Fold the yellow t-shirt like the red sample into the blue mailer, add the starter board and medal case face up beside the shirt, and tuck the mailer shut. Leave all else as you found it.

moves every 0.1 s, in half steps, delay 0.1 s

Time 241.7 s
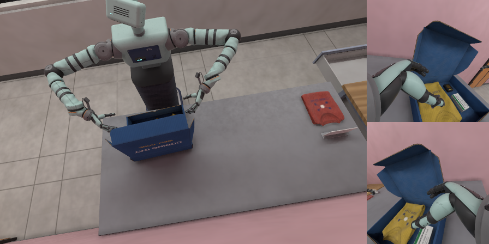C565 R392706354586546523525501403078t513495605i518586605m504584605e305685426 L492706375412546488487500599077t513505604i517415605m503415605e562682468

R471478477502502498500e504520492 L536476489500498502500
R475478475502502498500e506524490 L534476487500498504500
R479480475500502498500e511526484 L532478487
R481480475500502498500e513520480 L531478485500498502500
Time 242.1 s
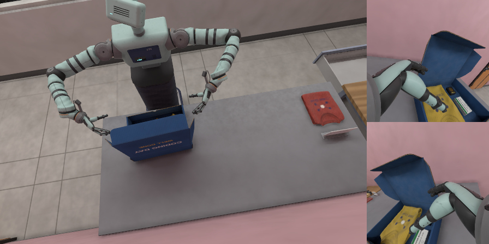C565 R385701349587544523525501403080t513490603i518589604m504589605e306689425 L500702372411544487485499599081t513510603i518411604m503411605e563682470

R485480475502502496500e513514480 L527480483500498502500
R489480474e517516477 L523482483500498502500
R491482472500500498500e521520473 L523482481500498502500
R493484470500496500500 L521484477500502502500
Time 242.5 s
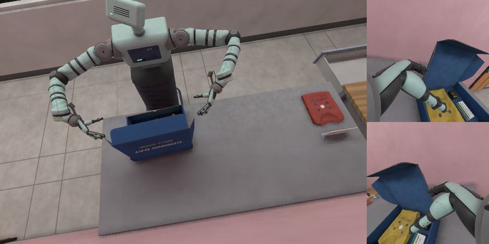C565 R382697342588542522524502403080t513490603i518589604m504589605e308693422 L506698368411543487484498599081t513511603i518411604m503411605e563684468

R497486466500492500500 L519486473500506502500
R499486462500492500500e542514453 L517486467500508500500
R499486460498492500500e548516452 L517486463498508500500
R501486460498492500500e554512450 L515486462498508500500
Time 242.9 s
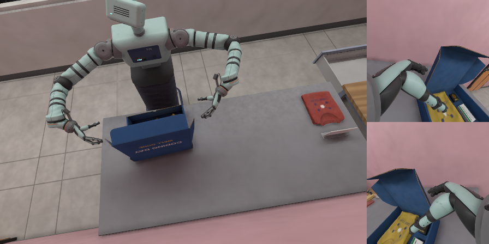C565 R381695334587542527529502404080t513490603i518589604m504589605e315696413 L511695362410542490488498599081t513511603i518411604m503411605e561688461

R503488460500492500500e560506448 L513488462500508500500
R505488462500492500500e564500450 L509488462500508500500
R511490464500492500500e568492452 L503488460498508500500e470520439
R519490467498492500500e574482452 L495488460498508500500e462522435
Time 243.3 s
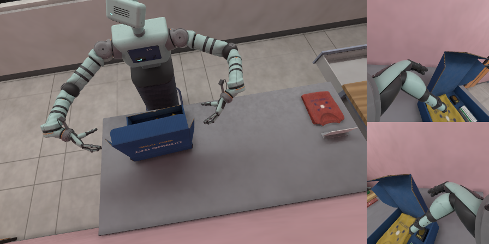C565 R381693325585542533535502406080t513490603i518589604m504589605e327697402 L514693353409542497495498600081t513511603i518411604m503411605e557691450

R529490469498492500500e578472455 L487492460500510500500e458516435
R535492479500492502500e571468462 L479492465500510500500e460506441
R536496489500490502500 L473494473500508500500e466502451
R538494497500492500500 L467494481500508500500e467506459
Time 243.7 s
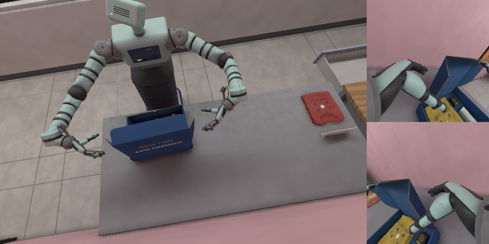C565 R387691318582542539542502409080t513490603i518589604m504589605e342692394 L512692344409542504503498600081t513511603i518411604m503411605e549694437

R540496503500492500500 L462496487498508500500e467512461
R542496507498492500500 L458496489498508498500e467508465
R542496509498492500500 L458496491500508500500e471500469
R538496509500492500500 L460498493500508500500
